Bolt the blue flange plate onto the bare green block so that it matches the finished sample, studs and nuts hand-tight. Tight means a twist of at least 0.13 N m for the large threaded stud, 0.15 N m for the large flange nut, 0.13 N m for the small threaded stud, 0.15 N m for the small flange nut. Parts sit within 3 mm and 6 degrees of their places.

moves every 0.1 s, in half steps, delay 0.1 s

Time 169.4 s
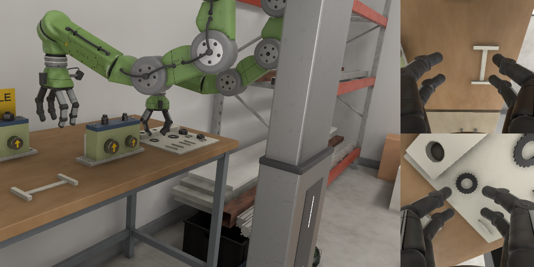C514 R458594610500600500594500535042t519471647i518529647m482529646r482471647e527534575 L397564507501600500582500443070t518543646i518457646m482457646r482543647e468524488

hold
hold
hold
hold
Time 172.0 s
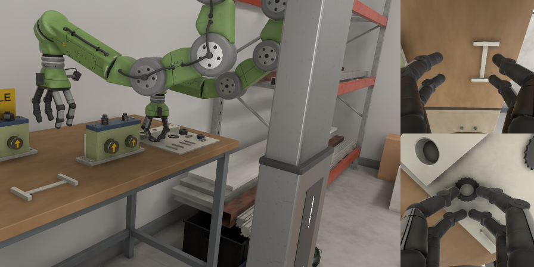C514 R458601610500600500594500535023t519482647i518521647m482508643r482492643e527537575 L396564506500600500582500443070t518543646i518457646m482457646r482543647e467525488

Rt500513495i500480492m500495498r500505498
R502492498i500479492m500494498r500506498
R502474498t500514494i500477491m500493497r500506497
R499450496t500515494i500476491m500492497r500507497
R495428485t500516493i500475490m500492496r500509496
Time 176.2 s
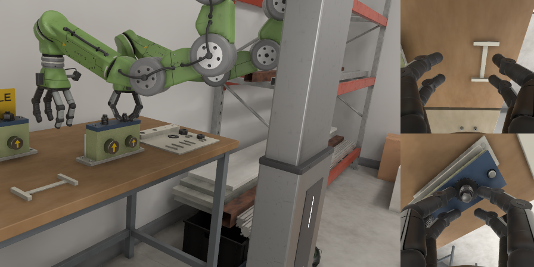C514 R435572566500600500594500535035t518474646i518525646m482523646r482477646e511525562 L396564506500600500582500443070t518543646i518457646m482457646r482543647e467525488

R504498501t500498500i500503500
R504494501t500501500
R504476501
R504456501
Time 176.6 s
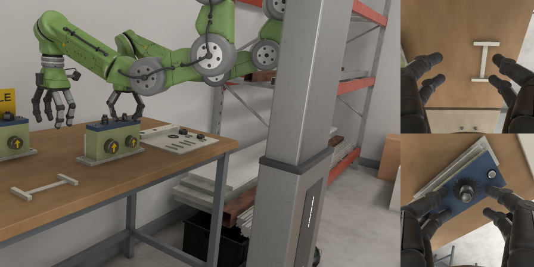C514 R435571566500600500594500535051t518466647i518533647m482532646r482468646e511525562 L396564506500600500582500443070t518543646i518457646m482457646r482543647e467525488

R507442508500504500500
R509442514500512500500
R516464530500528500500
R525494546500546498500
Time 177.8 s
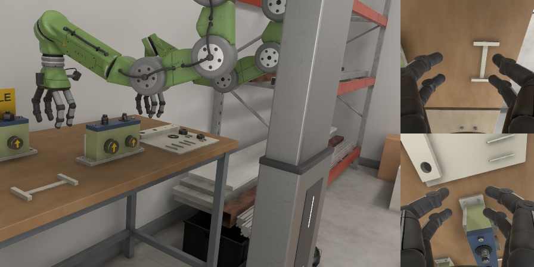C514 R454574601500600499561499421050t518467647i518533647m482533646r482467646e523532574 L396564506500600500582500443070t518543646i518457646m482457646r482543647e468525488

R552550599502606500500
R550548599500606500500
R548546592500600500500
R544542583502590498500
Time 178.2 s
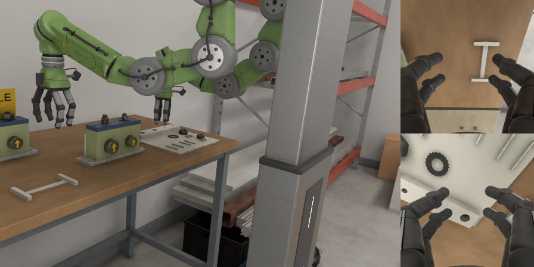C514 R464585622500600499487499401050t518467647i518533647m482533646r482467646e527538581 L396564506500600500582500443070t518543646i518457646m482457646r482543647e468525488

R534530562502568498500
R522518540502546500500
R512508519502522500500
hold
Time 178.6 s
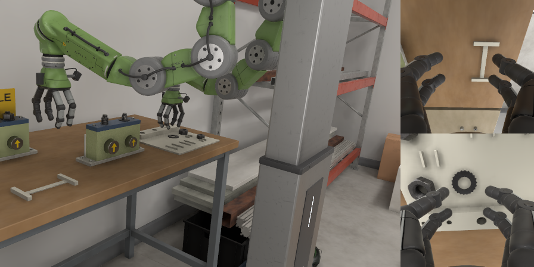C514 R471592636500600499439499421050t518467647i518533647m482533646r482467646e529539586 L396564506500600500582500443070t518543646i518457646m482457646r482543647e468525488

hold
hold
hold
hold
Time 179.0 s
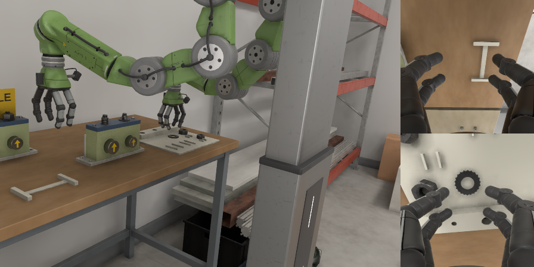C514 R472593637500600500437500423050t518467647i518533647m482533646r482467646e529539586 L396564506500600500582500443070t518543646i518457646m482457646r482543647e468525488

R500498498
hold
hold
hold
R500516500
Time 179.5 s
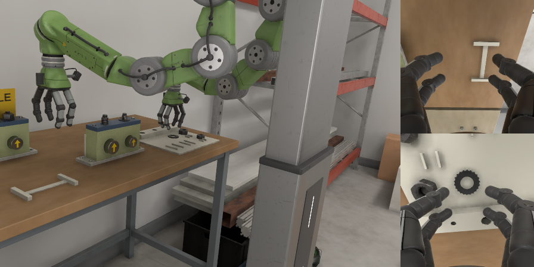C514 R472592637500600500437500422050t518467647i518533647m482533646r482467646e529539586 L396564506500600500582500443070t518543646i518457646m482457646r482543647e468525488

R500536500
R500542500
R502536500502500502500
R502522498
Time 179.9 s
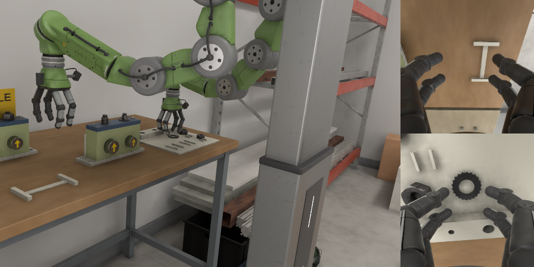C514 R471599637501600500437500422050t518467647i518533647m482533646r482467646e529539586 L396564506500600500582500443070t518543646i518457646m482457646r482543647e468525488

hold
hold
hold
Rt500503500i500497500m500498500r500502500
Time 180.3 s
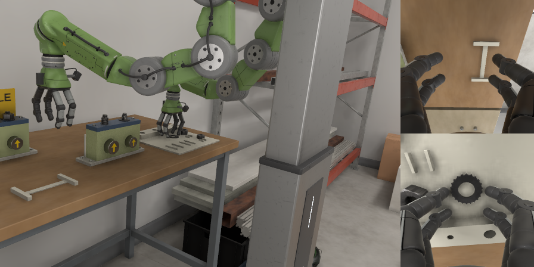C514 R471601637500600500437500422050t518467647i518533647m482533646r482467646e529540586 L396564506500600500582500443070t518543646i518457646m482457646r482543647e468525488

Rt500509500i500491500m500492500r500508500
Rt500512500i500488500m500489500r500512500
Rt500511500i500488500m500489500r500512500
Rt500505498i500492498m500495499r500505499
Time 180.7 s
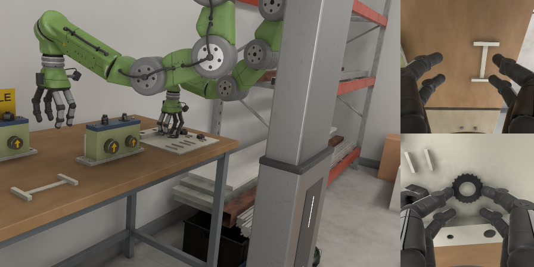C514 R471601637500600500437500422036t518475647i518527647m482525646r482476646e529540586 L396564506500600500582500443070t518543646i518457646m482457646r482543647e468525488

Rt500509497i500487496m500490497r500509497
Rt500509497i500486496m500491497r500509497
Ri500485496m500491498r500509498
Rt500511497i500484495m500494498r500506498
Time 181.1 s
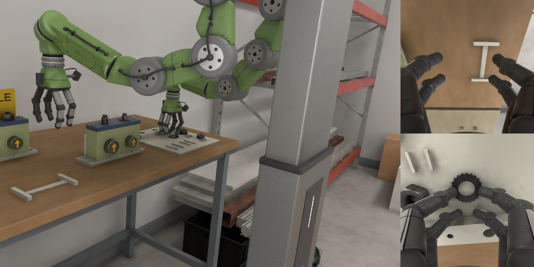C514 R471601637500600500437500422030t518478646i518524647m482514644r482486644e529540586 L396564506500600500582500443070t518543646i518457646m482457646r482543647e467525488

Rt500512496i500483494m500495498r500505498
Rt500513496i500481494m500496498r500504498
R502500500t500514495i500480493m500496498r500504498
R504484501t500515495i500478493m500496499r500504499
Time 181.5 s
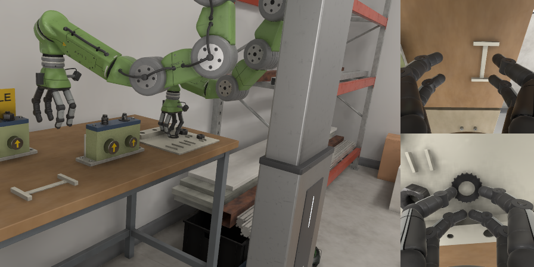C514 R471601637500600500437500422030t518478647i518524647m482508642r482492642e529540586 L396564506500600500582500443070t518543646i518457646m482457646r482543647e467525488

R502466500i500477492m500496499r500504499
R502448498t500516494i500476491m500495498r500505498
R498440491t500517493i500474490m500494497r500506497
R482434468500502500500t500518493i500473489m500493497r500506497
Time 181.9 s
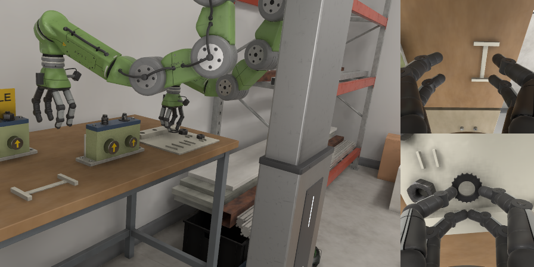C514 R471593637499600500437500422030t518478647i518524647m482507641r482494641e529539586 L396564506500600500582500443070t518543646i518457646m482457646r482543647e467525488

R465430441500504500500t500519493i500472489m500493497r500507497
R452434418498506498500i500473489
R442436406498506498500t500518493m500494497r500506497
R438438399498506500500
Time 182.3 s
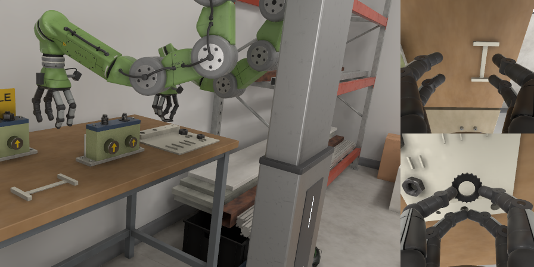C514 R463579624500600501434500425030t518479647i518524647m482506641r482494641e526537583 L396564506500600500582500443070t518543646i518457646m482457646r482543647e468525488

R440438399498506500500
R440438399498506500500
R439438401498506500500
R440440399498506500500
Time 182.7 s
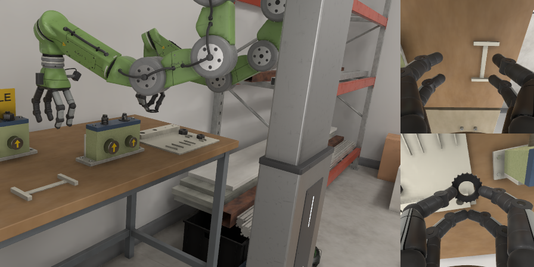C514 R449566603500600501431500428030t518478647i518524647m482506641r482494641e518532577 L396564506500600500582500443070t518543646i518457646m482457646r482543647e467525488

R440446399500506500500
R438460397500506502500
R437474392498506502500i500474490m500495498
R440486397498506502500
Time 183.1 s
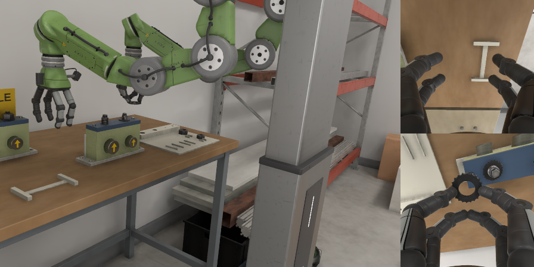C514 R435557582500600501428501431030t518479647i518524647m482506641r482494641e508523570 L396564506500600500582500443070t518543646i518457646m482457646r482543647e468525488

R443492404498506502500
R451508414500504502500
R459520426500504502500
R467526442
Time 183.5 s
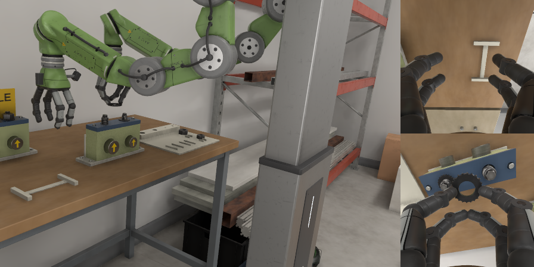C514 R423557562501600501425501434030t518479647i518524647m482506641r482494641e497520561 L396564506500600500582500443070t518543646i518457646m482457646r482543647e468525488

R475520456497502503500
R489512477
R499504494
R504500501500500502500
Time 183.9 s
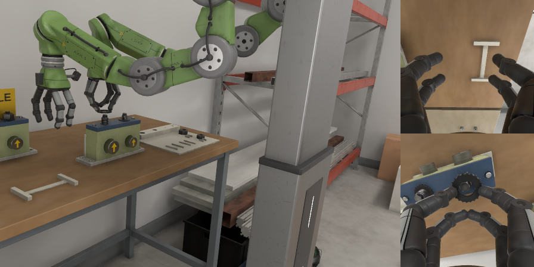C514 R418561554500600500424500435030t518479647i518524647m482506641r482494641e492518557 L396564506500600500582500443070t518543646i518457646m482457646r482543647e468525488

R503498503
R503500503
R505508505
R507516508502500502500
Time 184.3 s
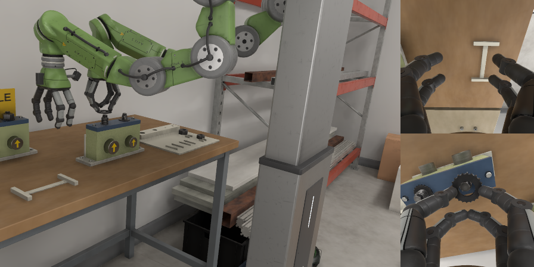C514 R418562554500600500424500435030t518479647i518524647m482506641r482494641e493519557 L396564506500600500582500443070t518543646i518457646m482457646r482543647e468525488

R507520508
R505520503
R506522501
R504524501
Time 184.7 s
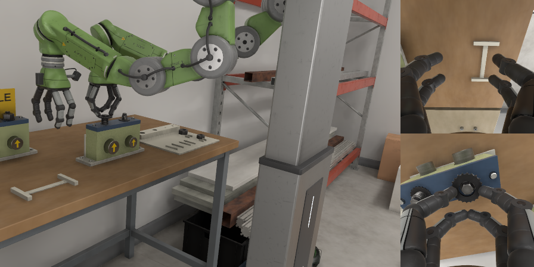C514 R418566555499600501424500435030t518479647i518524647m482506641r482494641e494521557 L396564506500600500582500443070t518543646i518457646m482457646r482543647e468525488

R504526501
R502522500
R504512501
hold
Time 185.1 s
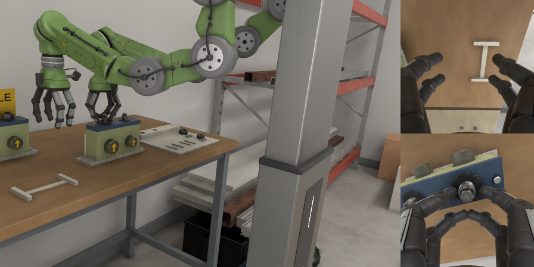C514 R418571555499600501424500435030t518479647i518524647m482506641r482494641e495522557 L396564506500600500582500443070t518543646i518457646m482457646r482543647e468525488

hold
R504502501
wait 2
R502498500500500500500
hold
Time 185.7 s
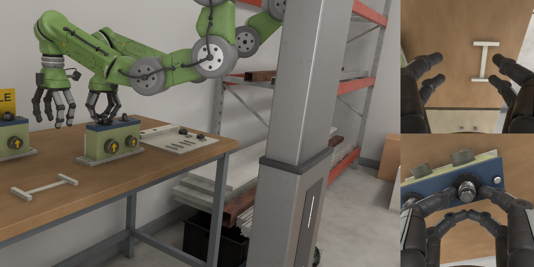C514 R418571555499600500424499435030t518479647i518524647m482506641r482494641e495522557 L396564506500600500582500443070t518543646i518457646m482457646r482543647e468525488

hold
R504498501
Rr500505498
R504500501t500512496i500480493m500500499r500499500
R504502501t500500499i500494498m500514504r500486504
Rt500490500i500507499m500525505r500475505
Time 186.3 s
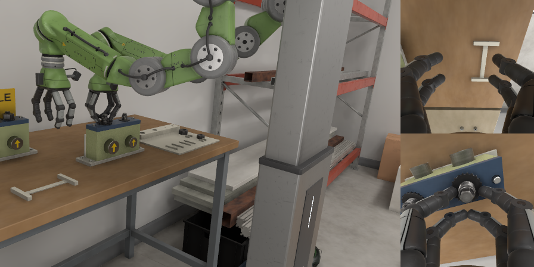C514 R418571555499600500424499435030t518478647i518524647m482507641r482493642e495522557 L396564506500600500582500443070t518543646i518457646m482457646r482543647e468525488

R504502501500502500500t500487500i500510500m500525505r500475504
Rt500487500i500512500m500516502
R504498501t500493500i500507500
Rt500499500i500502500
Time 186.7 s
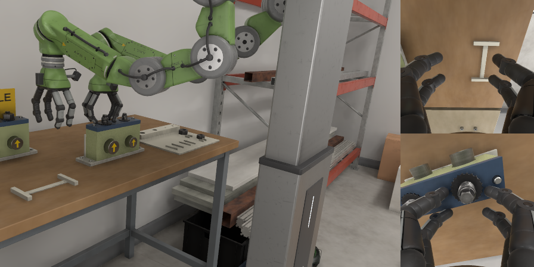C514 R418572555499600500424499435053t518465646i518534647m482532647r482468646e495523557 L396564506500600500582500443070t518543646i518457646m482457646r482543647e468525488

R504496501
R504480501
R504460501t500501500
R509444506500498500500
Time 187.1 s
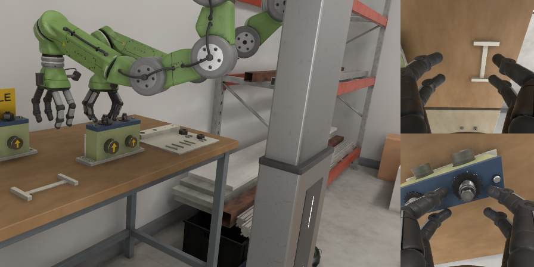C514 R418569555499600500424499435053t518465646i518534647m482534647r482466646e495522557 L396564506500600500582500443070t518543646i518457646m482457646r482543647e468525488

R519438516
R540454541502498500500
R563480567504498501500
R582498583504498501500
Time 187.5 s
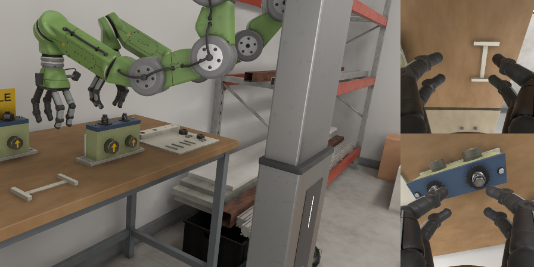C514 R424559561498600501425499434053t518466646i518534647m482534647r482466646e497522559 L396564506500600500582500443070t518543646i518457646m482457646r482543647e468525488

R589504591503496503500
R591510591505496503500
R589518591506496501500
R587528588506498501500
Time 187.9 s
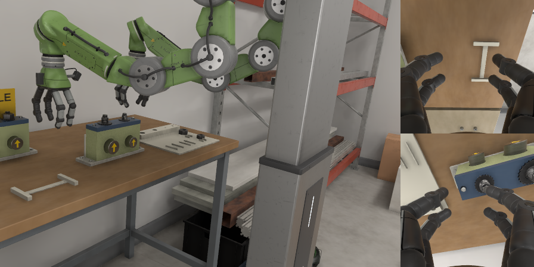C514 R442560579494600504426498432053t518466646i518534647m482534647r482466646e513530565 L396564506500600500582500443070t518543646i518457646m482457646r482543647e468525488

R584536587504498501500
R584542587504496501500
R584546585506496501500
R584548585506498501500
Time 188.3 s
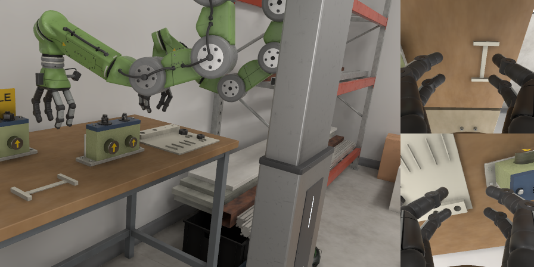C514 R459568597492599506428499430053t518466646i518534647m482534647r482466646e528538570 L396564506500600500582500443070t518543646i518457646m482457646r482543647e467525488

R584546584506498501500
R584544584505496503500
R584544584505496503500
R582546583505498503500
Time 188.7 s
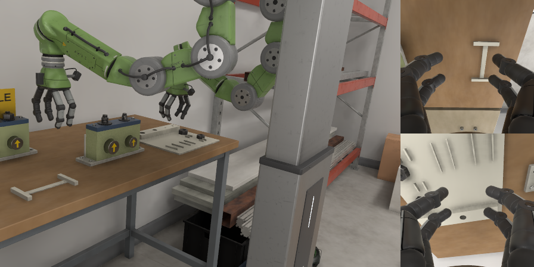C514 R477578615489599509430499429053t518466646i518534647m482534647r482466646e542544570 L396564506500600500582500443070t518543646i518457646m482457646r482543647e467525488

R580546583505498503500
R580544583505498503500
R579542580505498503500
R564534565505498503500
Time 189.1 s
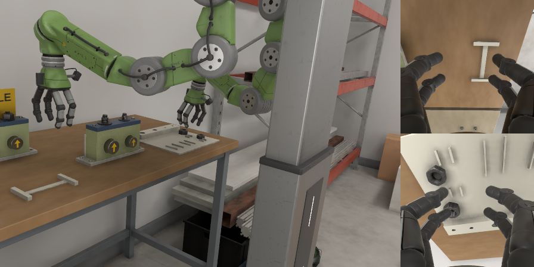C514 R494588633486598512431499427053t518466646i518534647m482534647r482466646e550548569 L396564506500600500582500443070t518543646i518457646m482457646r482543647e467525488

R546524545
R526512524
hold
hold
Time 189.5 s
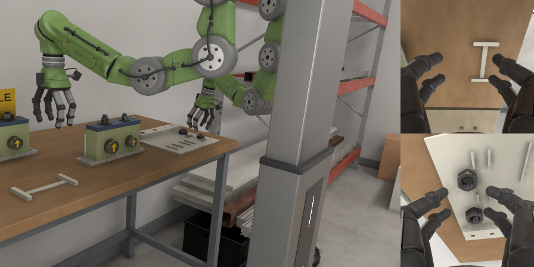C514 R502592641485598513432499427053t518466646i518534647m482534647r482466646e552548570 L396564506500600500582500443070t518543646i518457646m482457646r482543647e467525488

hold
R500514498
R500530498502502500500
R500536498
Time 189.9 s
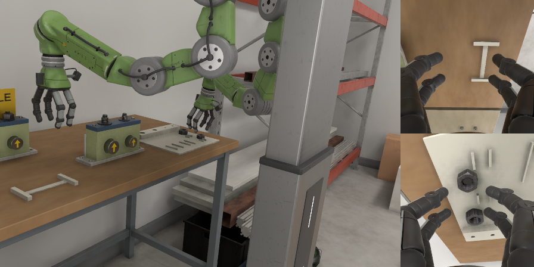C514 R502594641485598514432500427053t518466646i518534647m482534647r482466646e552548569 L396564506500600500582500443070t518543646i518457646m482457646r482543647e467525488

R500532498500502500500
R502518498
hold
hold
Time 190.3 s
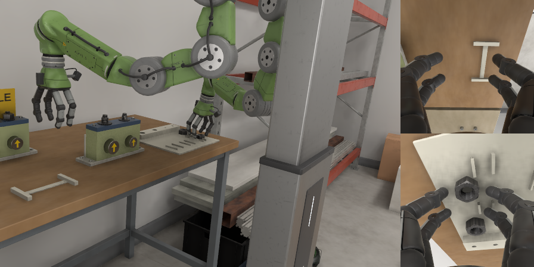C514 R502600641486598514431500428053t518466646i518534647m482534647r482466646e553549568 L396564506500600500582500443070t518543646i518457646m482457646r482543647e467525488

Rt500502500i500497500m500497500r500502500
Rt500508500i500492500m500492500r500508500
Rt500512500i500488500m500488500r500512500
Rt500512500i500488500m500488500r500512500
Rt500502500i500498500m500498500r500501500
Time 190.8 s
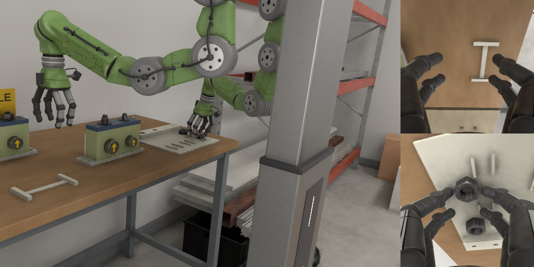C514 R502600641486598514431500428034t518475646i518525647m482525647r482475646e553549568 L396564506500600500582500443070t518543646i518457646m482457646r482543647e467525488

Rt500507498i500489497m500489497r500510497
Rt500517493i500475490m500476490r500523491
Rt500527488i500462481m500464481r500536482
Rt500527487i500463480m500473484
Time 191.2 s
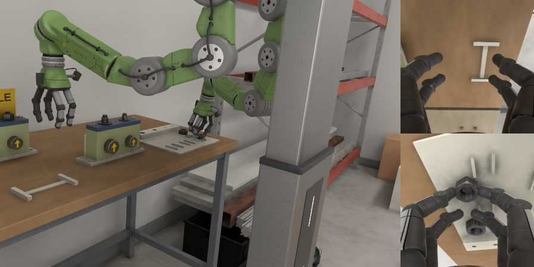C514 R502600641486598514431500428027t518478646i518522646m482507641r482492641e553549568 L396564506500600500582500443070t518543646i518457646m482457646r482543647e467525488

Rt500529486i500461479m500479488r500521488
Rt500528487i500461480m500480489r500520489
hold
Rt500527488i500462480m500481489r500520489
R500496500t500526489i500463482m500483491r500518491
R500478500t500524490i500465484m500484492r500516492
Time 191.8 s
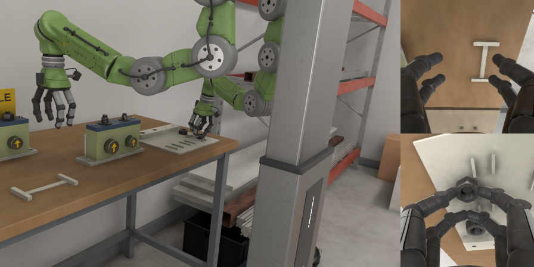C514 R502600641486598514431500428026t518479646i518522646m482504640r482494641e553549568 L396564506500600500582500443070t518543646i518457646m482457646r482543647e467525488

R499460496500496500500t500523490i500466484m500485492r500515492
R491446486500478500500t500523491i500467485m500486493
R479444473500454500500t500522491r500514493
R464452458500426498500i500468486m500487493
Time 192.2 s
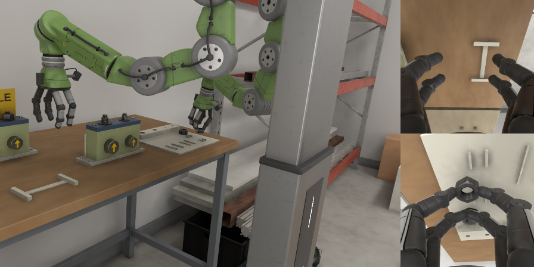C514 R500591639484598513439500421027t518479646i518522646m482505641r482494641e552548569 L396564506500600500582500443070t518543646i518457646m482457646r482543647e467525488

R453464445500404498500r500513493
R447470440498394500500t500521491
R447470440498394500500
R447468442498394500500
